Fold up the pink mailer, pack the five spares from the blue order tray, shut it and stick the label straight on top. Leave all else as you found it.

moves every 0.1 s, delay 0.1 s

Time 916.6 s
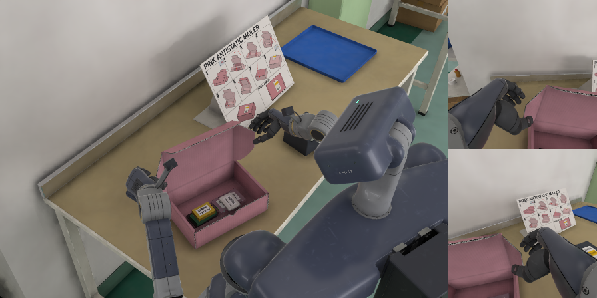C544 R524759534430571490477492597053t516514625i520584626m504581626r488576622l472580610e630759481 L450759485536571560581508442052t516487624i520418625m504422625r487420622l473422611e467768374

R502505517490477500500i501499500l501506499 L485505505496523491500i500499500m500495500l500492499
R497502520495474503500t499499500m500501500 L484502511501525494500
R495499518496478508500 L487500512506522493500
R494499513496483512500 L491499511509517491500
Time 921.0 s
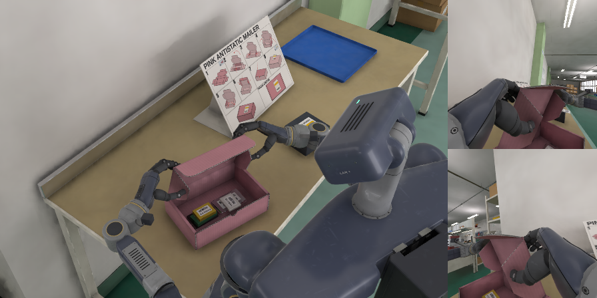C544 R516767521420535452445425537058t517511624i521584626m504583625r488584622l473586609e608772473 L469767488573536557514575435058t517489624i520416625m504417625r488416622l473414609e481776386

R514516480523502500500 L513516479510498521500e518509484
R514515480524504494500i500499499 L512514478505496524500t499501500i501501501e518508481
R514514480524504491500t499500500i500498499 L511514478502495525500t499501500i501502501
R513513483522501490500 L510514480499498525500
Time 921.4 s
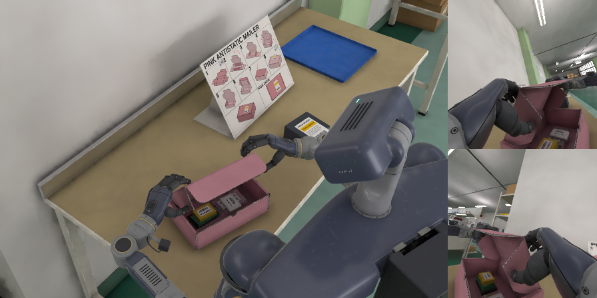C544 R521773514421553470441421515059t515510624i521585625m504583625r488584622l473586609e612777461 L473773480556553564493580440060t515490624i521415626m504417625r488416622l473414609e490780378

R512514488521497488500i500497500 L507515484496503524500i500503500
R510515492519493486500 L504515488494507523500t501498500i500501500r500503500l500502500
R508515494517489484500e510491517 L502515490493510522500t500499500i500503500r500501500l500501500
R506511496513491487500e509491517 L500511492494509517500r500499500
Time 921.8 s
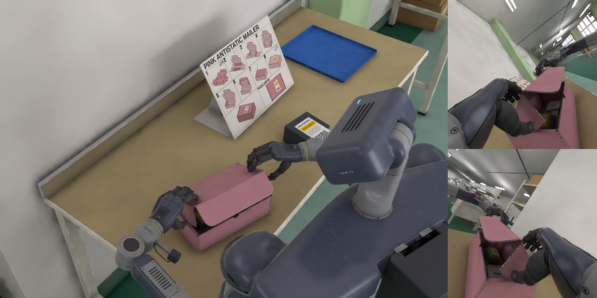C544 R527781511438577483425436483058t515510624i521584625m504583625r488584622l473586609e615777462 L474781474537576553458565436059t515490624i522415626m504417625r488418622l473415610e490780377

R504505498506496494500 L500505496496505508500i499504500l500499500
Ri499497501 Lr500499500
Li500504499
Li500504499
R499490501500500499500i500497500 L498490501i500504500
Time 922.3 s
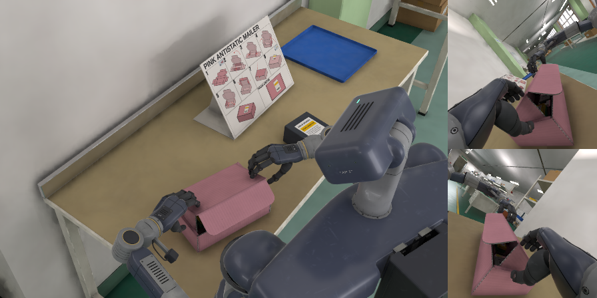C544 R527782510440579485424438480058t515510624i520583626m504583625r488584622l473586609e616776464 L474782473535579550454561436058t515490624i521416625m504417625r488416622l473414610e488780377

R496474504500500498500 L495473505499500501500
R495465513501499497500i501499500 L495460510497499502500i500501500
R496465524502496496500i501500500 L498455514496495503500i500498500
R505478530502491495500i500501500 L510455510495489503500
